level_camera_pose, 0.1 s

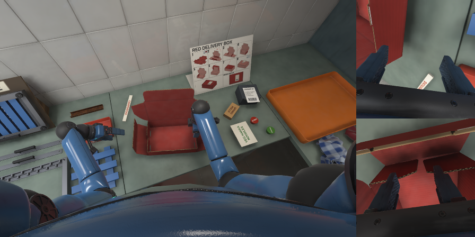R 94 801 378, 0 100 2, 6 2 -100, 59. L -316 762 331, 56 79 26, -81 59 -5, 88. Base. Head -5 61. Camera 888, 0 87 49, 100 0 0
R524700345500600502506502400059 L421690333556579526419559495088 B500500500 E500500

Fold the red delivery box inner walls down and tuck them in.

R524703345500600501506501400060 L422701334567571519428569495088
